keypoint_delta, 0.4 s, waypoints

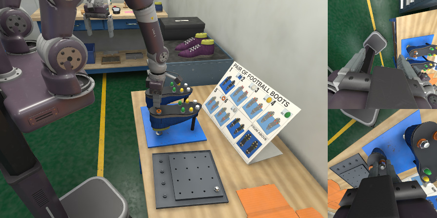R -13 539 733, 0 100 0, 15 0 99, 24. L -285 333 983, 0 100 0, 99 0 -16, 94. Base. Camera 724, 2 62 79, 100 -3 0

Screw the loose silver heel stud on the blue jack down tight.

R500500500504500523497500476 L501500499499500501499500501 B500500500
